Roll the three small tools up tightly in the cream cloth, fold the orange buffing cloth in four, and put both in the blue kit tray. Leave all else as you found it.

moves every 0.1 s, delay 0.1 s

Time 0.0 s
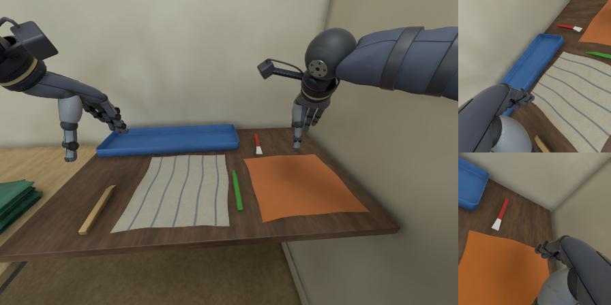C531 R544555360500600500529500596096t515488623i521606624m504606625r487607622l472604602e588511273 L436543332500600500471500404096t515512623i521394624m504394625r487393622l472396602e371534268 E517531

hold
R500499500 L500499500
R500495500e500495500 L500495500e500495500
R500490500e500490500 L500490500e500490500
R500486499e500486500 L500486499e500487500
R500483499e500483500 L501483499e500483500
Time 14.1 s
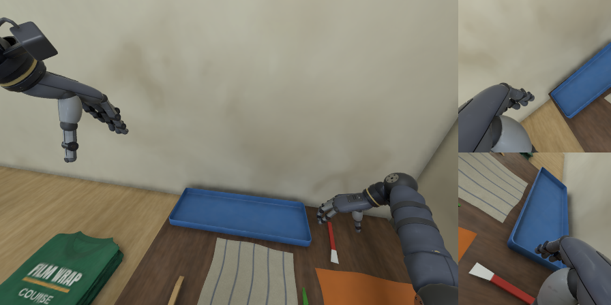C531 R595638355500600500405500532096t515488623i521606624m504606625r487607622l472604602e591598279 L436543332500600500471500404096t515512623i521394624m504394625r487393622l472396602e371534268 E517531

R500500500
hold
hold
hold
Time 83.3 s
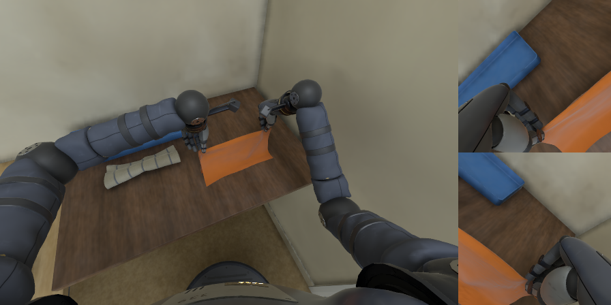C553 R532621366501600498454502589000t514539624i519552626m503549625r487547622l472549609e569617288 L479621344507597479532478408000t513462625i517449625m505450625r487453621l473451609e409581300 E495553

R489522526496500498500e496485518 L489523526
R489522525496501498500e498484518 L489524525e504510497
R491523524496501497500e497481520 L490525524500500499500e506512497
R491524524495500497500e492481520 L490526523
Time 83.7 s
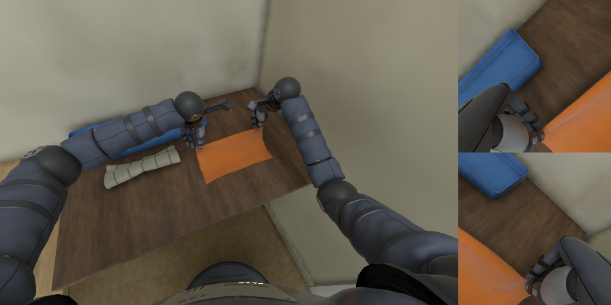C553 R526632378505599489455512588000t514540624i519552626m503549625r487547622l472549609e567610296 L474631356508597477532476408000t513462625i517449625m505450625r487453621l473451609e410583300 E495553

R491524525495500497500e484480520 L489525524500500500500
R490522526496500497500 L489523524
R490516523496500498500 L490518522500500500500
R492510518496500498500 L492512518500500500500m500506497
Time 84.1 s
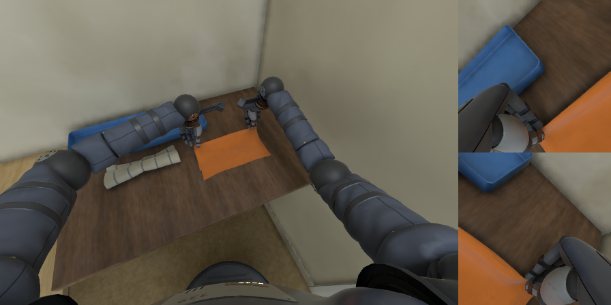C553 R522642389510598481455521587000t514540624i519552626m503549625r487547622l472549609e560601306 L469641366509597476531475409000t513462625i517449625m505450625r487453621l473451609e413586300 E495553

R496504511498500498500t503516493i501490496m501499498r500505501l499505501 L495506510t504481492i503510496m500501498r500495501l498496500
Rt502500499i502506501m500510500r500510500l499511501 Lt503498498i503497500m500491500r499486501l498487501
Rt501488501i502513500m500513500r499517500l499516501 Lt502510500i503491499m500485500r499483500l499481501
Rt501485501i501515500m500513500r501513500l501514500 Lt500514500i501484499m500487500r501488500l500486500
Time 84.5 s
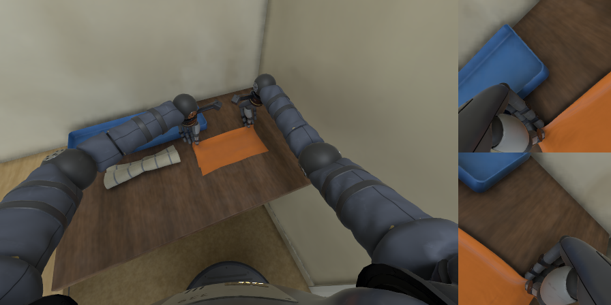C553 R520645394512597477456526586000t514540623i520553626m504552625r487552622l472554610e554593311 L467645371509597476531474409000t515461624i520447626m504446625r487447622l471446610e416586300 E495553

Ri500513499m500510500r501509500 Lm500491500r501491500l501494499
Rt500495500i500505499r501505500l501505499 Lt500505500i500492500l501497499
Li500499501
Ri500499500 L501500500
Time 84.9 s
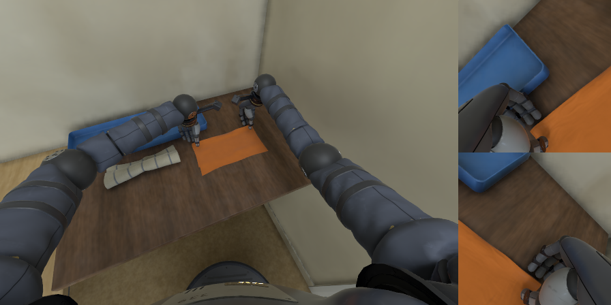C553 R520645394512597477456526586026t515526624i521568625m504567625r488566622l472568609e554594311 L467645371509597476531474409027t515474624i521432625m504433625r488433622l472432610e415586300 E495553

hold
hold
hold
R499492502 L499492502
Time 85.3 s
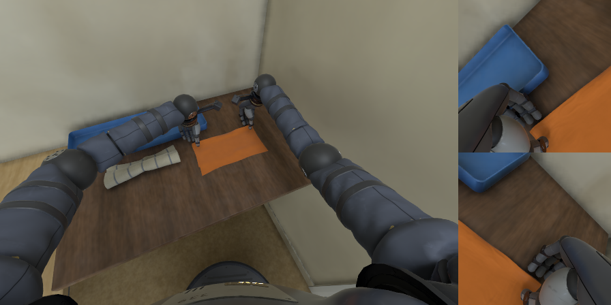C553 R520645394512597477456526586027t515526624i521567625m504567625r488568622l472570609e554594311 L467645371509597476531475409027t515474624i521433626m504432625r488432622l472430609e416586301 E495553

R498484504 L498483504
R498476503505500503500 L498476503505500502500
R500474500509499505500t500496500i500504500m500504500r500505500l500505500 L500475501510501503500t500504500i500495499m500496500r500495500l500495500
R501483495507493504500t500490500i500510500m500510500r500510500l500510500 L503483500508508502500t500509500i500490499m500490500r500490500l500490500
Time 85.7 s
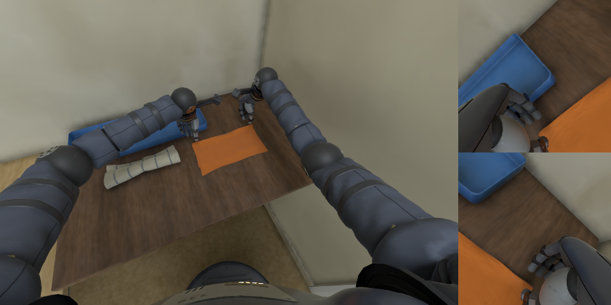C553 R520637395509598482455520587027t515526624i521568625m504568625r488568622l472570609e555593311 L467637373507598481532480407027t515474624i521433626m504432625r488432622l472430609e415584301 E495553

R500494492503486503500 L505494499504514500500t500509500i500491500
R499501491501483503500 L504500500502517499500e490497497
R499501491500482502500 L505502501502518499500e491495498
R499501488500482502500 L505501500502518499500e493498497
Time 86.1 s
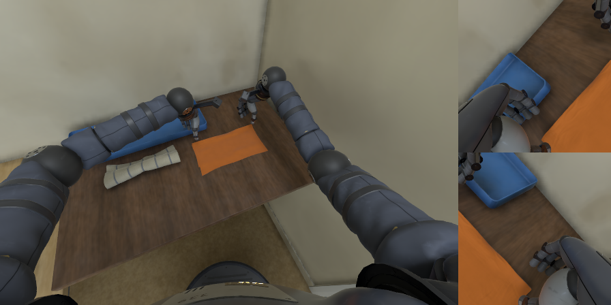C553 R519634392507599489437513577046t515517624i521577625m504577625r488577622l472579609e560597308 L468634373503599487511487402045t515483624i521423625m504422625r488422622l472421609e410582300 E495553

R499500486501482502500 L507500499502517499500
R500500485501483502500 L508500499502517499500
R500500485500483502500 L507500500502518499500
R499501484500482502500 L507501501502518499500
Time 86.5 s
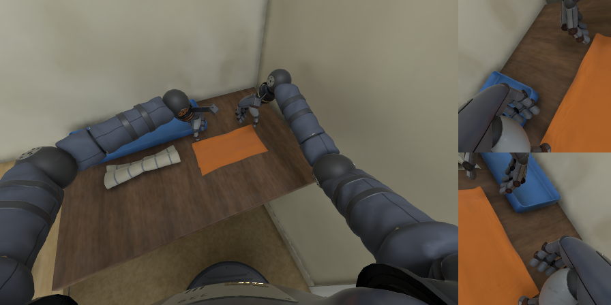C553 R519635386507599492418511557046t515516624i521577625m504577625r488578622l472579609e563599307 L471635373501599489484490402046t515484624i521423625m504422625r488422622l472421609e408582299 E495553

R498501483500482502500 L507501500502517499500
R499500483500483502500 L508501500502517499500
R500500483501483502500 L508500500502517499500
R500501483501483502500 L508500499502517499500
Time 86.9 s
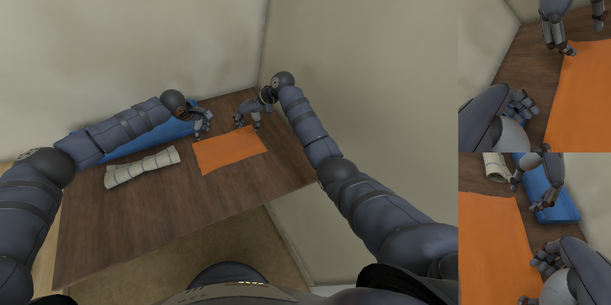C553 R518635379506600495406508533046t515516624i521577625m504577625r488578622l472579609e566601305 L475635373500600492458493410046t515484624i521423625m504422625r488422622l472421609e407582299 E495553

R499501484500483502500 L506500500502518499500
R499501486500482502500 L506500500502518499500
R499501487500482502500 L506500500502517499500
R500500488500483502500 L505501500502517499500
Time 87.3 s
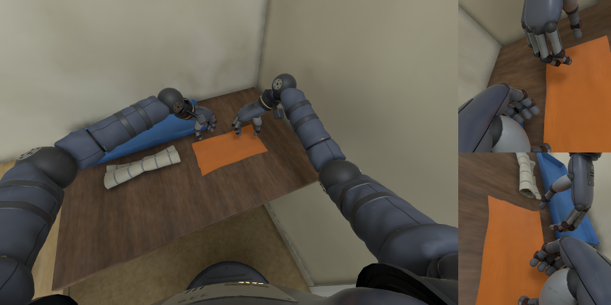C553 R518635372504600498400504506046t515516624i521577625m504577625r488578622l472579609e567602304 L478635373499600495435496424046t515484624i521423625m504422625r488422622l472421609e408582299 E495553

R500500489500483502500 L504501500502518499500
R500500491501483502500 L504500499502518499500e505498504
R499500492501483502500 L504500499502518499500
R499500493500482501500 L503500500502517499500
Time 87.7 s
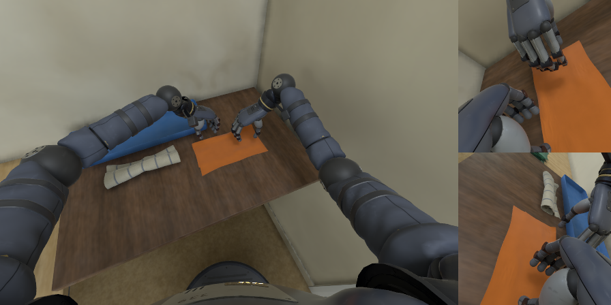C553 R518636368502600500402501479046t515516624i521577625m504577625r488578622l472579609e567601305 L480635373500600499417499444046t515484624i521423625m504422625r488422622l472421609e410582300 E495553

R500500494500483501500 L503500500501516500500
R500500497500490501500 L502500500501510500500
R500500499
L499500499500501500500
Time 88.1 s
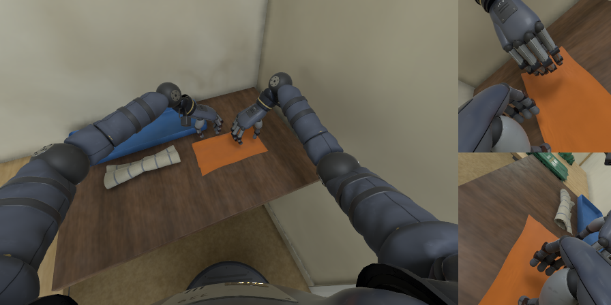C553 R518636366500600500408500461046t515516624i521577625m504577625r488578622l472579609e565598307 L481636373500600500408501461046t515484624i521423625m504422625r488422622l472421609e413583301 E495553

hold
L500500500
R499501500 L501501501
R494503498e502501499 L506503503
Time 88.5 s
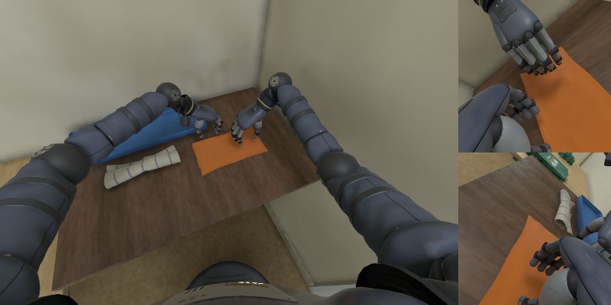C553 R517636366500600500408500461046t515516624i521577625m504577625r488578622l472579609e565598307 L481636374500600500408500461046t515484624i521423625m504422625r488422622l472421609e413583301 E495553

R488507495500501500500e503502499 L512506505
R483509493e499504497 L518509507500501500500
R480511491e497505496 L521511509
R478513491500501500500e497504497 L523513510
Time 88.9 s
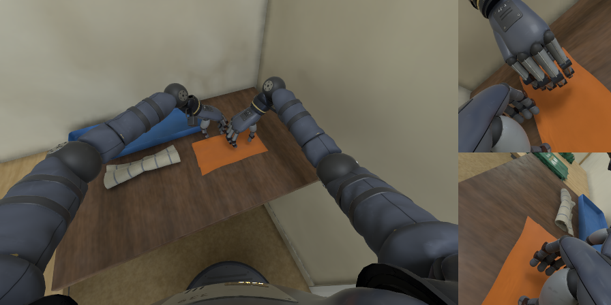C553 R511639363500600500408500462046t515516624i521577625m504577625r488578622l472579609e565599307 L487639376500600500407500462046t515484624i521423625m504422625r488422622l472421609e419583303 E495553

R479514491e495505496 L522513510
R484515493 L516514507501501500500
R491516496 L509515504
R497513498 L503513501
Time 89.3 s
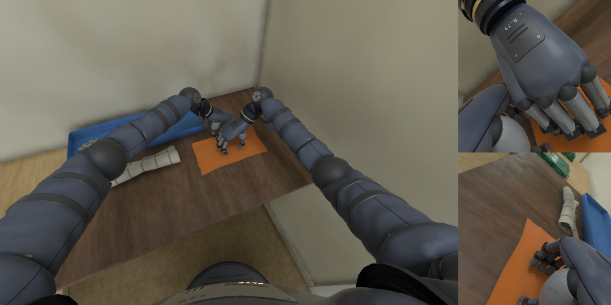C553 R503645360500600500407500462046t515516624i521577625m504577625r488578622l472579609e563601305 L495645380500600500407500463046t515484624i521423625m504422625r488422622l472421609e431584306 E495553

R499509500 L500510500500500500500
R500505500 L500505500
R500503500500501500500
Rt500501500
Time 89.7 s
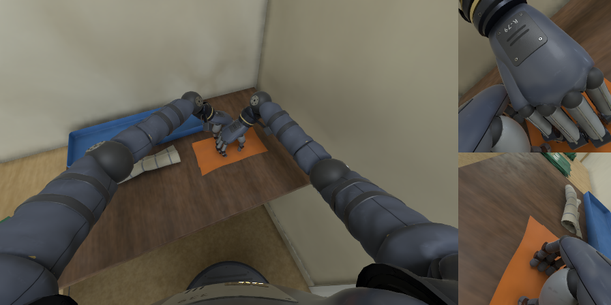C553 R503648360500600500407500462047t515516624i521577625m504577625r488578622l472579609e562602305 L495648380501600500407501463046t515484624i521423625m504422625r488422622l472421609e435586306 E495553

R501503500500500500500 Li501499500
hold
Rt500506500i500495500m500496500r500495500l500494500 Lt500495500i500505500m500504500r500505500l500504500
Li500505500
Ri500495500m500496500r500494500l500494500 Lm500504500r500506500l500504500
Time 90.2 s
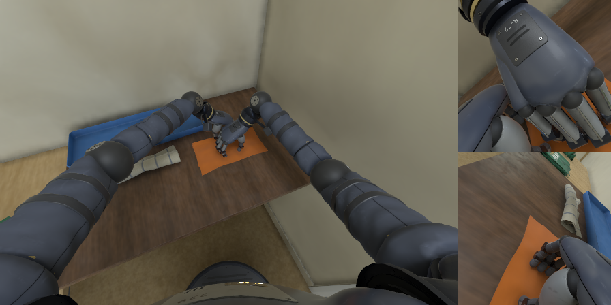C553 R503648360500600500407500463043t515517624i521575625m504575625r488575622l472576609e562602305 L495648380501600501407501463042t515482624i521425625m504424625r488425622l472423609e435586306 E495553

Rt500505500i500495500m500496500r500494500l500495500 Lt500496500i500505500m500504500r500506500l500504500
Ri500495500m500496500r500494500l500494500 Lm500504500r500506500l500505500
Rt500505500i500495500m500496500r500494500l500495500 Lt500496500i500505500m500504500r500506500l500505500
Rt500505500i500495500m500496500r500494500l500495500 Lt500496500i500505500m500504500r500506500l500505500
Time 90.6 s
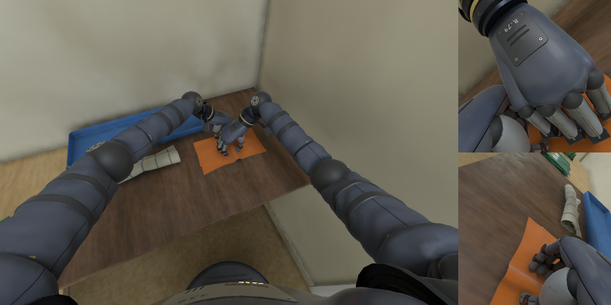C553 R503648360500600500407500463034t515521624i521569625m504570625r488568622l472569609e562602305 L495648380501600501407501463033t515478624i521430625m504429625r488432622l472428609e435586306 E495553

Rt500505500i500495500m500496500r500494500l500495500 Lt500496500i500505500m500504500r500506500l500505500
Rt500505500i500495500m500496500r500494500l500495500 Lt500496500i500505500m500504500r500506500l500505500
Rt500506500i500495500m500496500r500494499l500495500 Lt500496500i500505500m500504500r500506500l500505500
Rt500506500i500494500m500496500r500494499l500495500 Lt500496500i500505500m500504500r500506500l500506500
